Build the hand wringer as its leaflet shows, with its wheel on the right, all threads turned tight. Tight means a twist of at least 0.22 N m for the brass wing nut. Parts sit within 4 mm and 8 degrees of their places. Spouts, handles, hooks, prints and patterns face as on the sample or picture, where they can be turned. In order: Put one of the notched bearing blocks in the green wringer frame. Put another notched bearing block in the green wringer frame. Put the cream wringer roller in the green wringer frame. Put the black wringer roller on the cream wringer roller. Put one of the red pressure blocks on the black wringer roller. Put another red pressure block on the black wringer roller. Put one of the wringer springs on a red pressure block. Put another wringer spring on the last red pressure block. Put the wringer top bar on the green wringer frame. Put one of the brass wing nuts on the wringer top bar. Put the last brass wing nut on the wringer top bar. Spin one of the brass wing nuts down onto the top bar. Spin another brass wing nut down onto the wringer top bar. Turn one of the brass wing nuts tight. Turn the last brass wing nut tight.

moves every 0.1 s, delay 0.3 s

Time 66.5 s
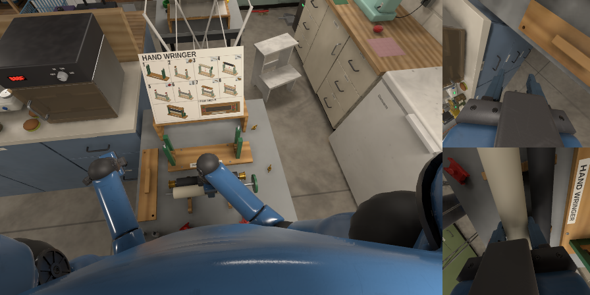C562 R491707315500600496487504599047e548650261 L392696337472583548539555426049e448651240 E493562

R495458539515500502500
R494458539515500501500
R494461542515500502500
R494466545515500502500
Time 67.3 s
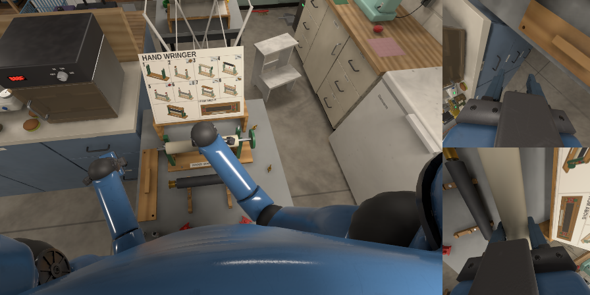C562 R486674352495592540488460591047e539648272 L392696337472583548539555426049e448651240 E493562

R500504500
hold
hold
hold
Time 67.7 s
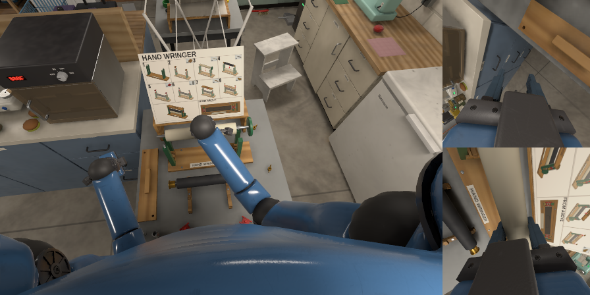C562 R484674363493587550488450586047e537647275 L392696337472584548539555426049e448651239 E493562

hold
hold
R501502499
R501507498
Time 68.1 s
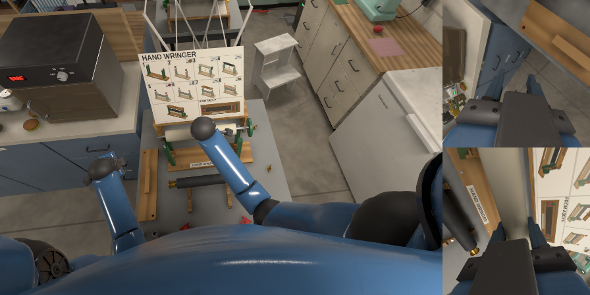C562 R484675363493586550488450586047e537647275 L392696337472583548539555426049e448651240 E493562

R501513498500501500500
R501517498
R501520498
R501522498
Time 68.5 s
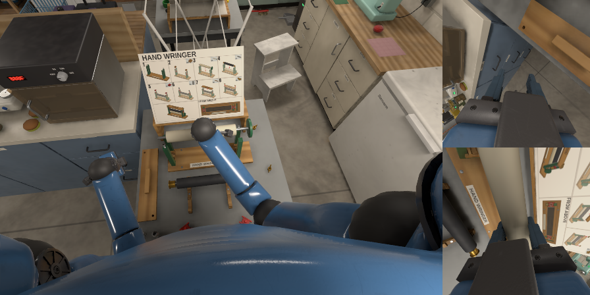C562 R484677363493586550488450586047e538647274 L392696337472584548539555426049e448651240 E493562

R500525498
R500528499
R500529499
R500530498
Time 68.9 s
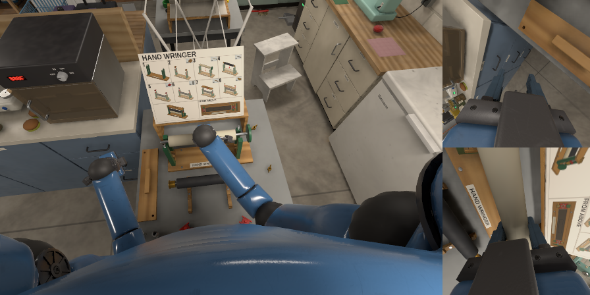C562 R485687363494587549489450586047e539648273 L392696337472584548539555426049e448651240 E493562

R500530498
R500529498
R500524499
R500519499
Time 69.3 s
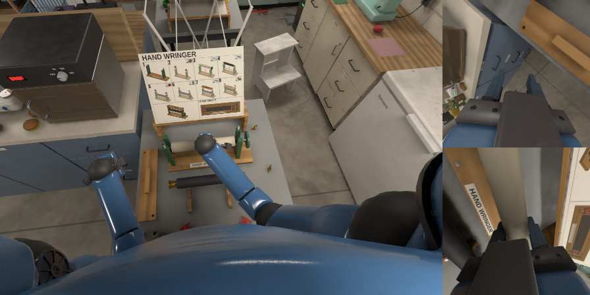C562 R485702363494587550489450586047e539648272 L392696337472584548539555426049e448651240 E493562

R500512499
R500506498
hold
R501499498
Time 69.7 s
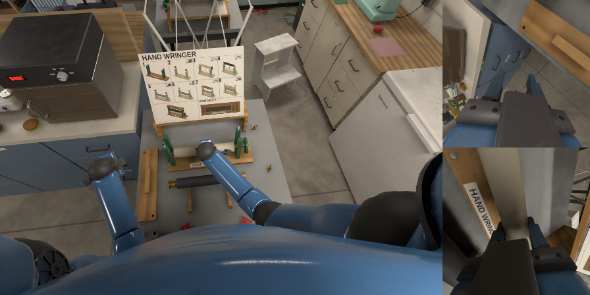C562 R484714363493587550489450586047e538647273 L392696337472584548539555426049e448651240 E493562

hold
hold
R501501499500500500518
hold
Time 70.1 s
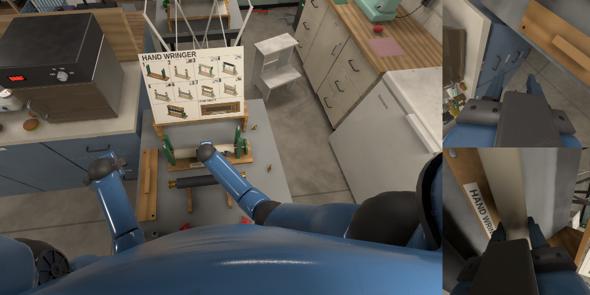C562 R484716363493586550489450586047e538647274 L392696337472583548539555426049e448651240 E493562

hold
hold
hold
hold
hold
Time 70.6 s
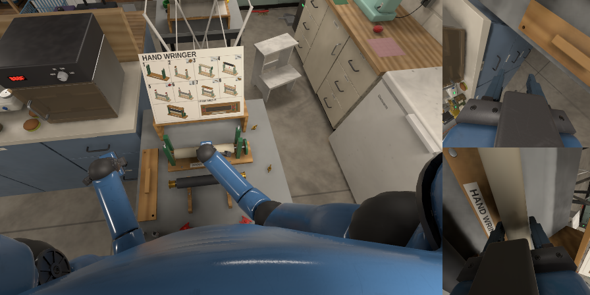C562 R485717363493586550489450586062e538647274 L392696337472583548539555426049e448651240 E493562

hold
R500495497500500500505
R501488494
R502479488
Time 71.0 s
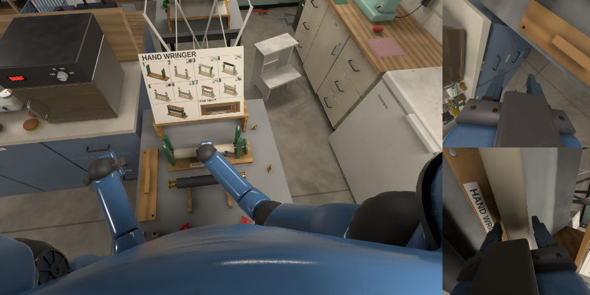C562 R485717363493586550489450586065e538647274 L392696337472583548539555426049e448651240 E493562

R502473481
R503477469
R503483458
R504487451
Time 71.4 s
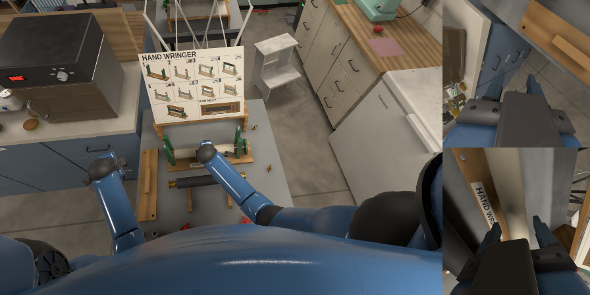C562 R485710359493586550489450586070e540648271 L392696337472583548539555426049e448651240 E493562

R505489449499500499500
R505493448
R503497450
R500508460
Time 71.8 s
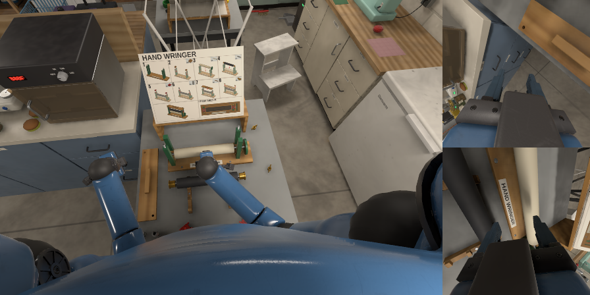C562 R487702337494587550489450586070e552651257 L392696338472583548539555426049e448651240 E493562

R498518473
R498519489
R499513500
R499506503
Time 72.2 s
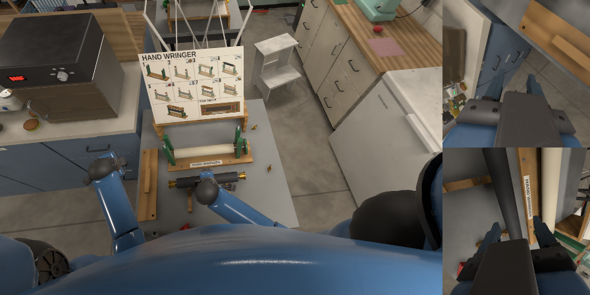C562 R487704320494587550489450586070e560651251 L392696338472583548539555426049e447651240 E493562

R500502501
hold
hold
hold
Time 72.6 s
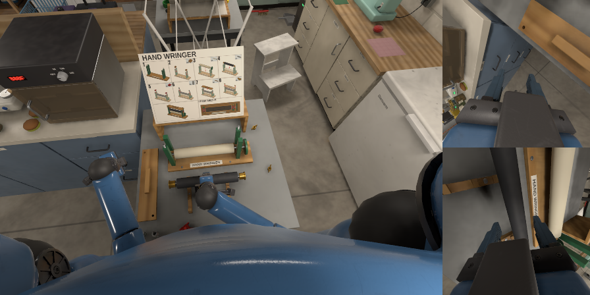C562 R487708320494587549489450586070e560651251 L392696337472583548539555426049e448651240 E493562

hold
R499504503
R499510506
R498517510
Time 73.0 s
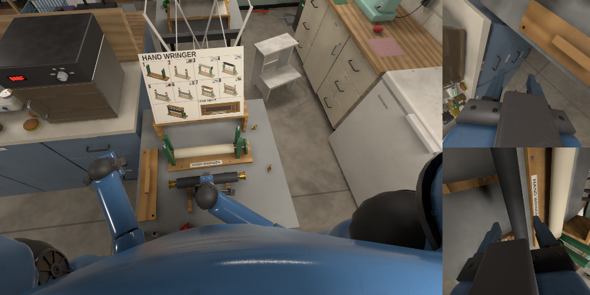C562 R487708320494587549489450586070e560651251 L392696337472583548539555426049e448651240 E493562

R498522513501499500500
R498522513
R498520511
R499515509
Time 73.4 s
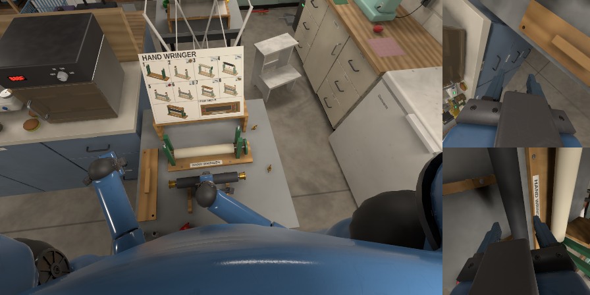C562 R487714324494587549489450586070e558651252 L392696337472583548539555426049e448651240 E493562

R500510506
R500505503
hold
R500500500
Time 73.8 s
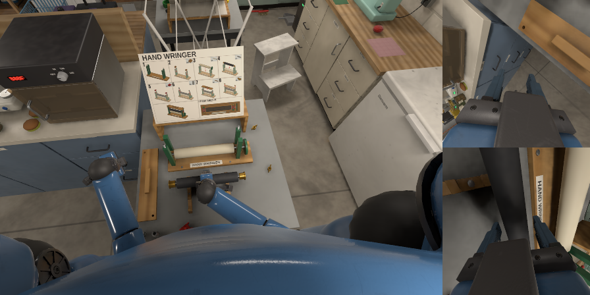C562 R486722328493586550488450586070e554651255 L392696337472583548539555426049e448651240 E493562

hold
R500500500500500500470
hold
hold
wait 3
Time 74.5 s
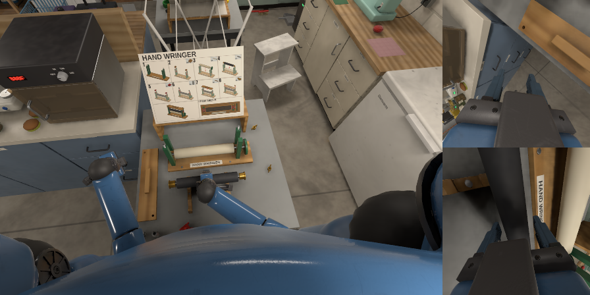C562 R486723329493586550488450586070e553651255 L392696337472583548539555426049e448651240 E493562

hold
hold
R500495500
R500488500500500500490
R499476501
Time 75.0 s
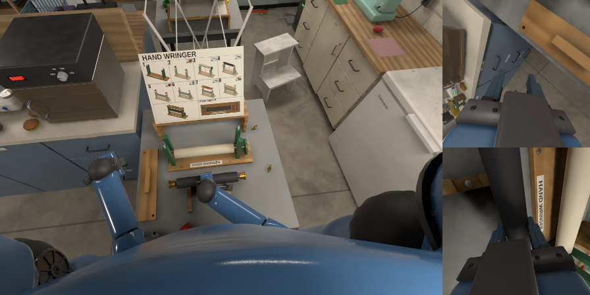C562 R486723329493586550488450586048e553651255 L392696337472583548539555426049e448651240 E493562

R498466502
R497456505
R495451509
R493449513
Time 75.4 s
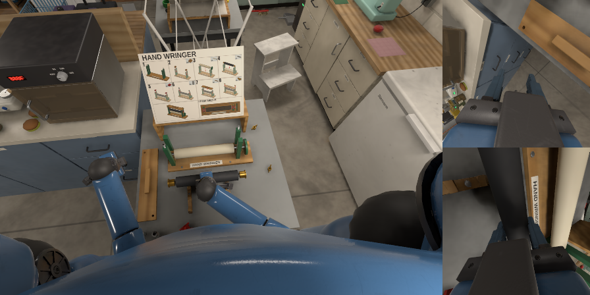C562 R486717329493587549488450586048e554651254 L392696337472584548539555426049e448651240 E493562

R493450515
R493450518
R495451521
R497454525
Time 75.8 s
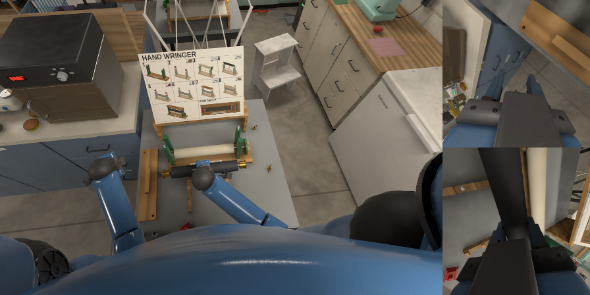C562 R484696333493587549488450586047e552651256 L392696337472583548539555426049e448651240 E493562

R499458530500501501500
R501465536
R502473539
R500488536
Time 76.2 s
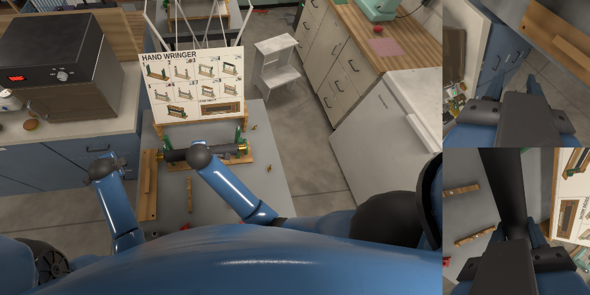C562 R482677343493587549488451586047e544650263 L392696337472583548539555426049e448651240 E493562

R498502530
R498508517
R499508504
R500503498
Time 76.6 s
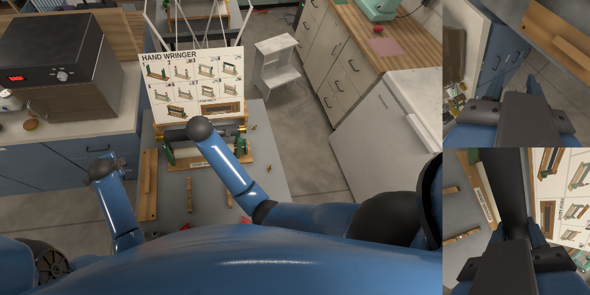C562 R482669360493587549489451586047e536647274 L392696337472584548539555426049e448651240 E493562

hold
R500497499
hold
R500498499
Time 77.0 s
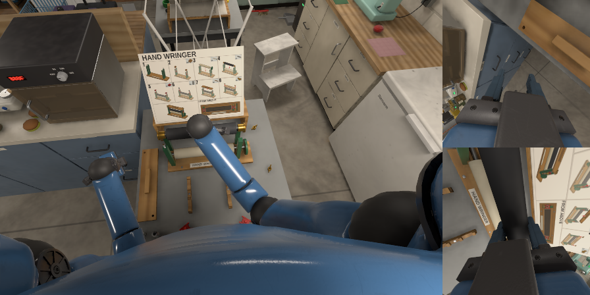C562 R482673363493587549489451586047e535646276 L392696337472583548539555426049e448651240 E493562

R500502498
R500507498501500500500
R500511497
R500513497
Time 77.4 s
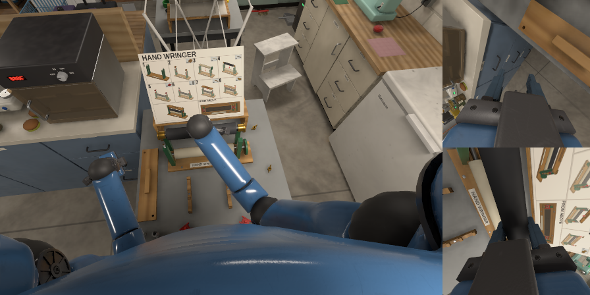C562 R482674363493587549489451586047e536646276 L392696337472584548539555426049e448651240 E493562

R500511498
R500509499501499500500
R500508499
R500509498
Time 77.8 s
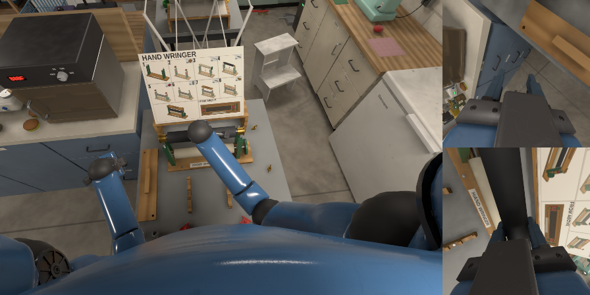C562 R481680363493587549489450586047e536647275 L392696337472583548539555426049e448651240 E493562

R500513498
R500518498
R501525498
R501529499500500500500
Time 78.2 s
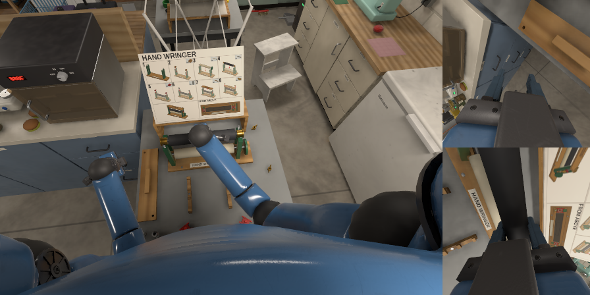C562 R481685363493586550488450586047e537647274 L392696337472584548539555426049e448651240 E493562

R501528499
R500522499
R500514498
R500506498
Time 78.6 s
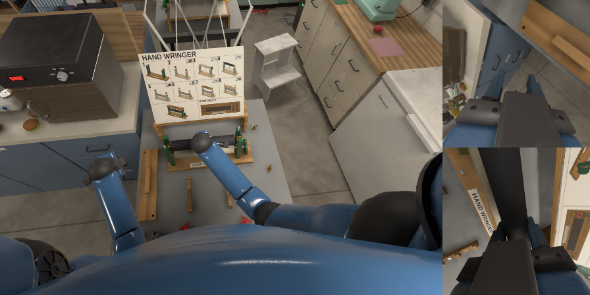C562 R481698363493587550488450586047e538647273 L392696337472584548539555426049e448651240 E493562

R500501498
hold
hold
hold
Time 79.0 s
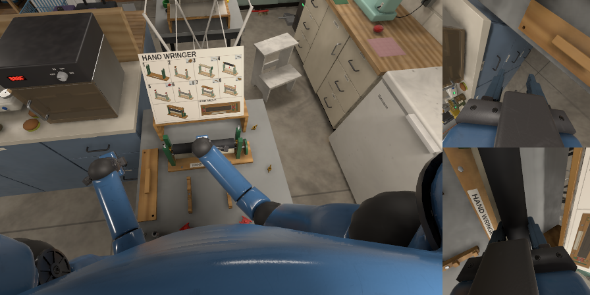C562 R481704363493586550488450586048e538647273 L392696337472583548539555426049e448651240 E493562

R500498499500500500500
hold
hold
hold
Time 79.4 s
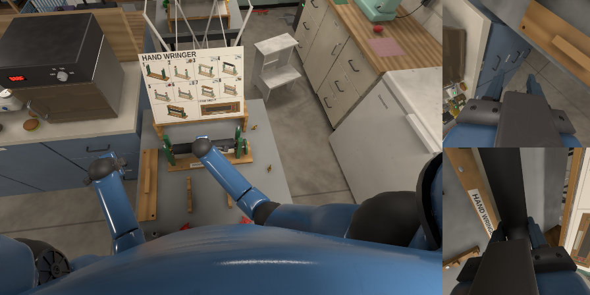C562 R481704363493586550488450586047e538647273 L392696337472583548539555426049e448651240 E493562

R500497499
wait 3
R500497499501500500518
R500499499500500500500
hold
R500499499
hold
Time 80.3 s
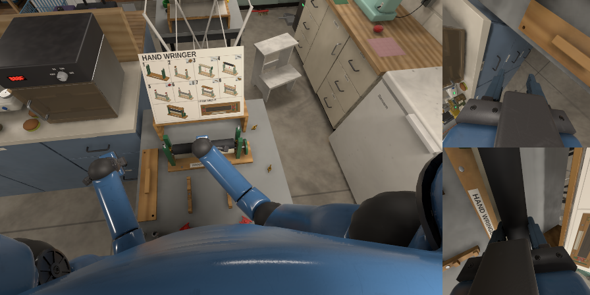C562 R481704362493586550488449585047e538647273 L392696337472583548539555426049e448651240 E493562

hold
hold
hold
hold
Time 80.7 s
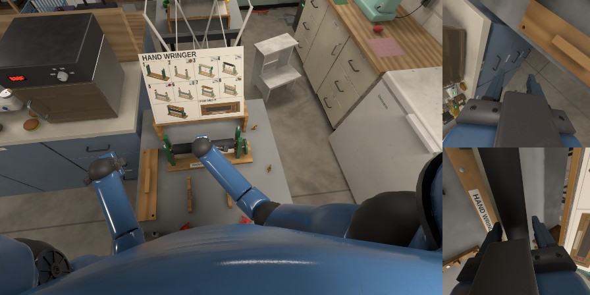C562 R481704363493586550488450586065e538647273 L392696337472583548539555426049e448651240 E493562

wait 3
R501500499
hold
R500500500
hold
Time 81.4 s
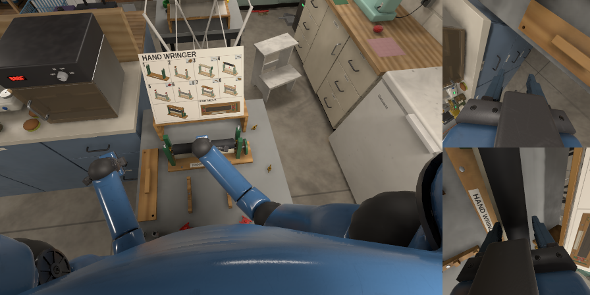C562 R481704362493586550488450586065e538647273 L392696337472583548539555426049e448651240 E493562

hold
R500497498 L503500498499502501500
R501493496 L507500495499505502500
R502485490 L514501489497510504500
R502474484 L523502483495516506500
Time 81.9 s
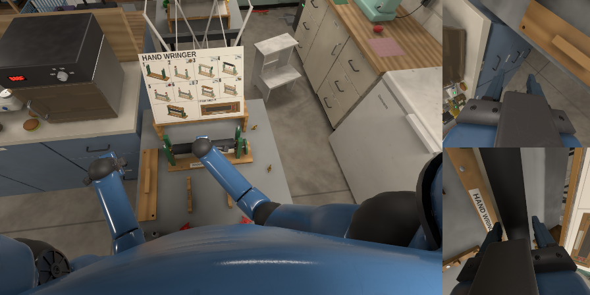C562 R481704362493587550488450586065e538647273 L392696337472583548539555426049e448651240 E493562

R500477473497497501500 L531502476494522508500
R498489462492493503500 L536501472493527510500
R496502456488490504500 L539500471493529511500
R495510455487488505500 L540499470494529511500
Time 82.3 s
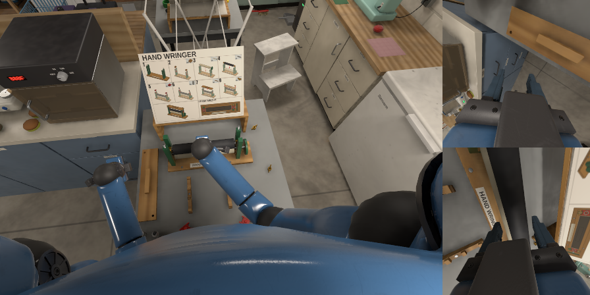C562 R482696356493587549488450586065e540648270 L400696331476584548520552417049e451651234 E493562

R494513455487488505500 L537499472494527511500
R494513455487488505500 L531498476495524509500
R494513455487488506500 L523498483497518506500
R494513455487487506500 L515498489498511504500
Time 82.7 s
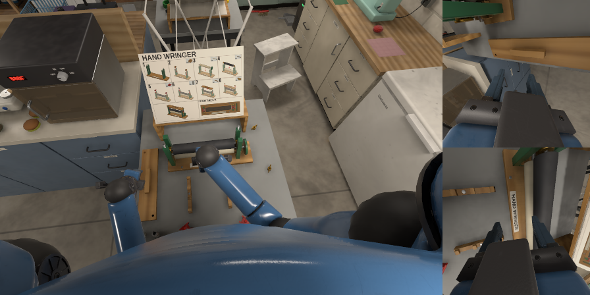C562 R480697338481593532476464590065e546650263 L417696319482586548474543414049e457648218 E493562

R494511455488487506500 L508499494499506502500
R494510456488488506500
R495510457487488507500
R496509458487488507500
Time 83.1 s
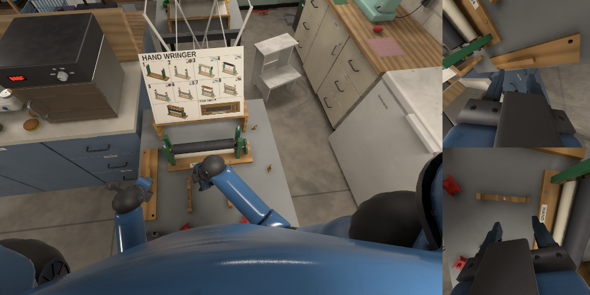C562 R478703318469595509461479590065e552651257 L426695312485587548450535421049e457644208 E493562

R496508459487489507500
R495507461487489507500
R494510464488491507500
R491514468490493506500
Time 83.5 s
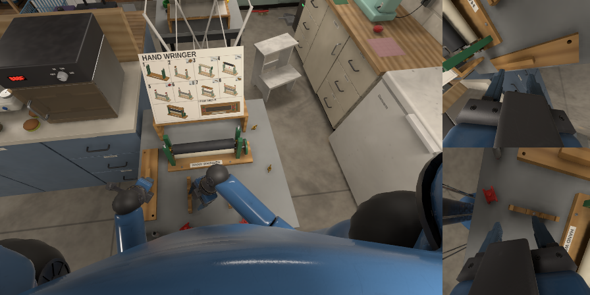C562 R476707298461591484447491584065e556651252 L427696312486587548449535421049e457644207 E493562

R491515477493495503500
R493512488497498501500
R495508495
hold
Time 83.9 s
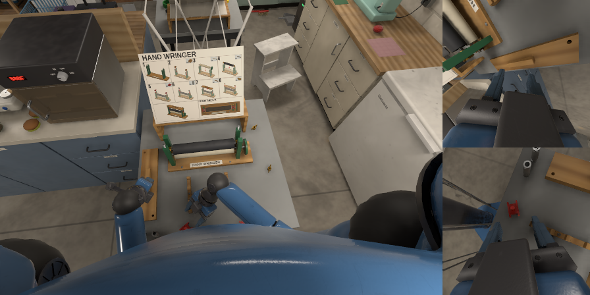C562 R472713282456582464436500577065e557651252 L426696312486587548449535421049e457644207 E493562

hold
hold
hold
R498504498500500500489
R496508495
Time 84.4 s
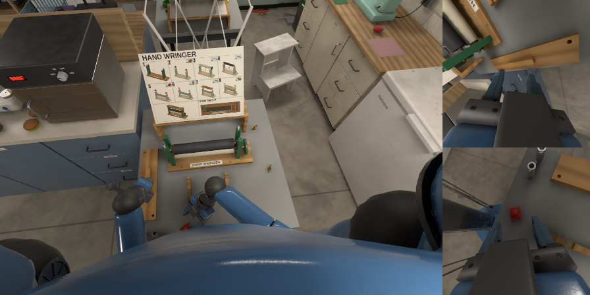C562 R471715281456582463436500577065e557651252 L427696312486587548449535421049e458644207 E493562

R493513493
R491518491501499500500
R490519491
R490517492
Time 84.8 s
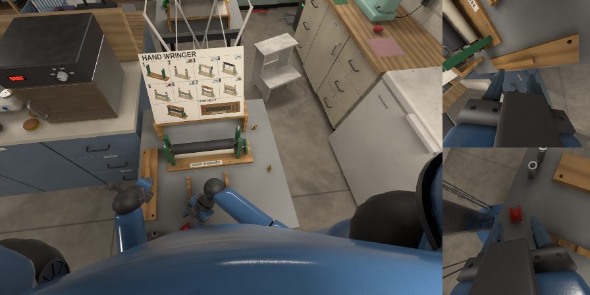C562 R470718279456582463436500577055e556651253 L427696312486587548449535421049e458644207 E493562

R493513494
R496509496
R497504497
hold
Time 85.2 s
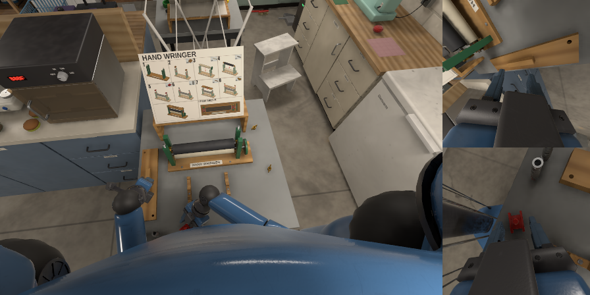C562 R466726276456582463435500576054e554651255 L427696312486587548449535421049e458644207 E493562

hold
hold
hold
R500500501500500500472
hold
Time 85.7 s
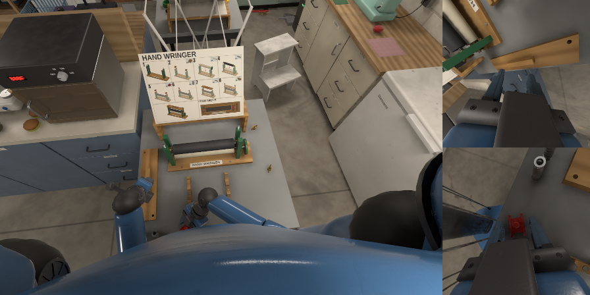C562 R465728275456582463435500576054e553651255 L427696312486587548449535421049e458644207 E493562

hold
hold
hold
hold
hold
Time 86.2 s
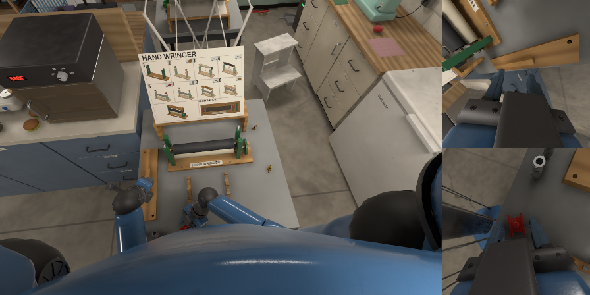C562 R465728275456582463435500576042e553651255 L427696312486587548449535421049e458644207 E493562

hold
R500500499500500500494
hold
R501500500
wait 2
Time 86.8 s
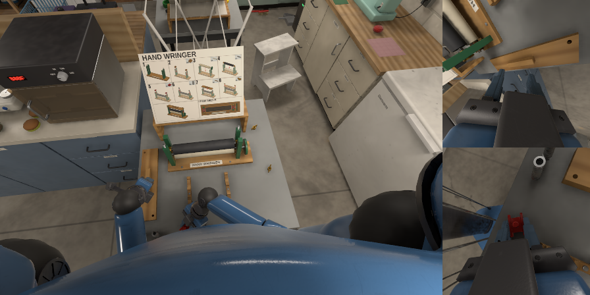C562 R465728275456582463435500576031e553651255 L427696312486587548449535421049e458644207 E493562

R500494500
R500486501500501500500
R504477508501505499500
R509471516504509497500
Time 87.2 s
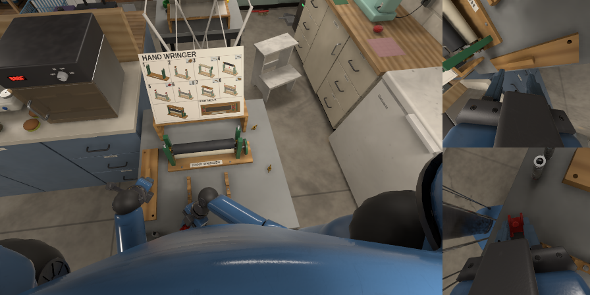C562 R465727275456582463435500576031e553651255 L427696312486587548449535421049e458644207 E493562

R516471529507517495500
R522475541509525493500
R525477547509528494500
R526476548508529495500
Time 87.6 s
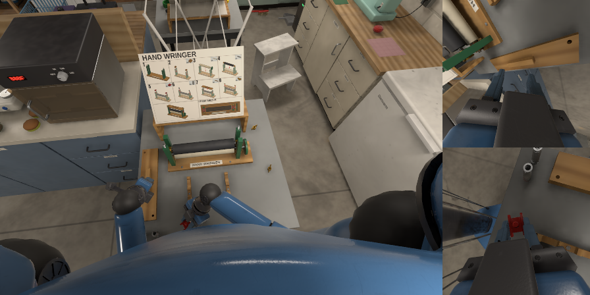C562 R468717280455585472444498583031e557651252 L427696312486587548449535421049e458644207 E493562

R527476547506530496500
R528476545504531497500
R528476545503531498500
R528476545502531499500
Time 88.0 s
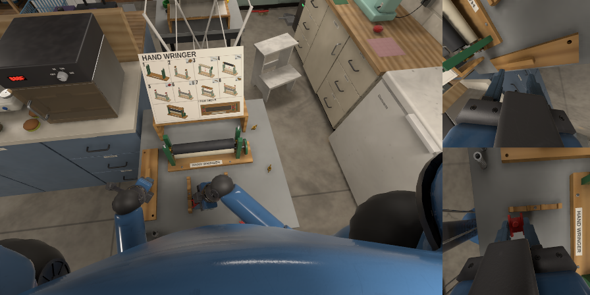C562 R480704303458590505489490599031e563650246 L426696312486587548449535421049e457644207 E493562

R528475544500532501500
R528475544500532502500
R529476544501532503500
R530476544501532504500
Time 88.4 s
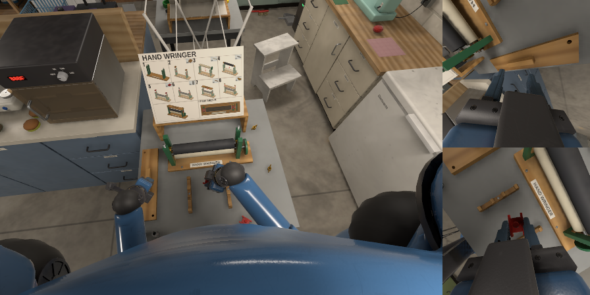C562 R492693323465590525535488593031e561650245 L427696312486587548449535421049e458644207 E493562

R530476545501531505500
R530476545502531506500
R529477545503531506500
R529479544504530506500
